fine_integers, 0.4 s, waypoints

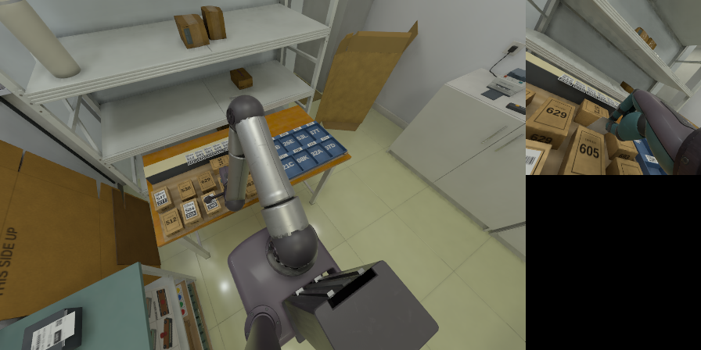R 529 57 887, 57 -6 -82, 80 -19 57, 0, tips 15 40 125, 17 51 126, 6 44 69, -10 41 61, -22 40 55. Base. Camera 5 120 1619, 49 -27 -83, -47 -88 0
52944,5655,88666,20587,16623,5927,0,1523,3998,12455,1699,5146,12568,643,4372,6877,-984,4105,6110,-2178,4033,5524,0,0,0

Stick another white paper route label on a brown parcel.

52831,5559,86993,20510,16647,5914,0,1596,4459,12307,1706,4760,12431,641,4373,6899,-992,4071,6161,-2154,4031,5513,12,36,0
